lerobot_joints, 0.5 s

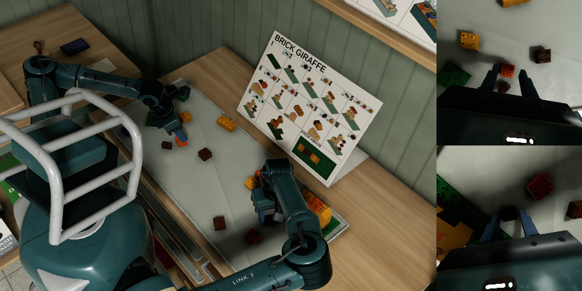R joints 100 16 -113 85 -78 71 -6, 487 -47 31, -1 0 -100, -94 34 1, 43. L joints 113 80 -123 121 78 -62 31, 427 339 57, 33 -8 -94, -22 -97 0, 43. Torso joints 336. Base. Camera -1 -532 1140, 35 54 -77, 83 -55 -1
{"right_j1.pos": 99.6, "right_j2.pos": 15.9, "right_j3.pos": -113.3, "right_j4.pos": 84.7, "right_j5.pos": -77.8, "right_j6.pos": 70.7, "right_j7.pos": -5.6, "right_grip.pos": 39, "left_j1.pos": 113.1, "left_j2.pos": 79.6, "left_j3.pos": -123.0, "left_j4.pos": 121.0, "left_j5.pos": 78.2, "left_j6.pos": -61.8, "left_j7.pos": 30.9, "left_grip.pos": 39, "t1.pos": 336.4, "forward.pos": 0.0, "left.pos": 0.0, "turn_left.pos": 0.0}

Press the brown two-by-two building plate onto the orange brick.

{"right_j1.pos": 98.3, "right_j2.pos": 15.6, "right_j3.pos": -113.9, "right_j4.pos": 84.2, "right_j5.pos": -78.8, "right_j6.pos": 69.5, "right_j7.pos": -5.5, "right_grip.pos": 39, "left_j1.pos": 113.2, "left_j2.pos": 79.6, "left_j3.pos": -123.0, "left_j4.pos": 121.0, "left_j5.pos": 78.2, "left_j6.pos": -61.8, "left_j7.pos": 30.9, "left_grip.pos": 39, "t1.pos": 336.4, "forward.pos": -0.2, "left.pos": -0.1, "turn_left.pos": 0.0}
